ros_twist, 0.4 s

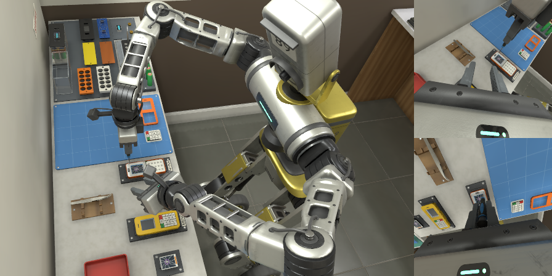R 463 -111 114, 0 0 -100, -14 -99 0, 16. L 461 42 139, 37 -67 -64, -88 -48 0, 34. Base. Camera 572 534 1006, -30 -54 -78, -93 34 12

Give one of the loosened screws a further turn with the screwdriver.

right_twist: {linear: {x: 0.005, y: 0.028, z: 0.001}, angular: {x: -0.01, y: 0.01, z: -2.15}}
right_gripper: {position: 0.000}
left_twist: {linear: {x: 0.000, y: 0.000, z: 0.000}, angular: {x: 0.00, y: 0.00, z: 0.00}}
left_gripper: {position: 0.034}
cmd_vel: {linear: {x: 0.000, y: 0.000}, angular: {z: 0.000}}
